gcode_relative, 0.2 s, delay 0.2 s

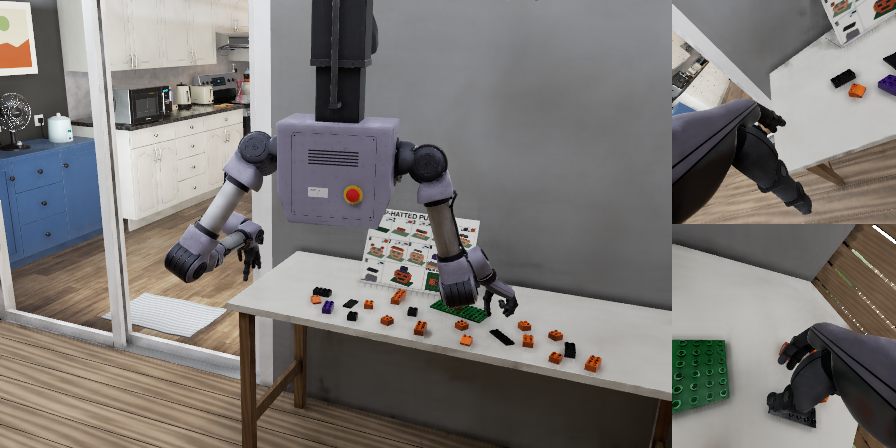R 386 -474 60, 2 1 -100, 35 -94 0, 44, tips 15 17 124, 23 76 125, 5 76 125, -11 40 66, -27 38 59. L 330 350 147, 0 0 -100, -100 0 0, 96, tips 15 12 123, 26 -105 124, 5 -106 125, -16 -106 122, -40 -102 103. Base. Camera -1531 -265 929, 94 17 -30, 18 -98 2

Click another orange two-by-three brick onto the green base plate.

T1 G91 G1 X-26.9 Y-29.3 Z0.4 A0.2 B0.4 C-8.7 S44.1
